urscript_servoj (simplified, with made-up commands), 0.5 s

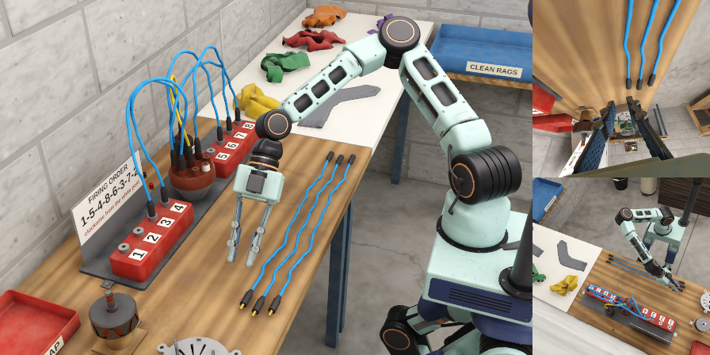R joints -133 -60 -102 113 -29 37 116, 466 250 92, -1 68 -73, -99 -12 -10, 26. Torso joints 311. Base. Camera 52 1094 924, 32 -76 -56, -93 -38 -2
servoj([-2.3217, -1.0496, -1.7735, 1.9804, -0.4980, 0.6396, 2.0181])
rq_move(207)
set_torso([0.311])
set_base([0.000, 0.000, 0.0000])

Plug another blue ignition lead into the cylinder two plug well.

servoj([-2.3151, -1.1413, -1.8391, 2.0643, -0.4602, 0.4726, 2.0622])
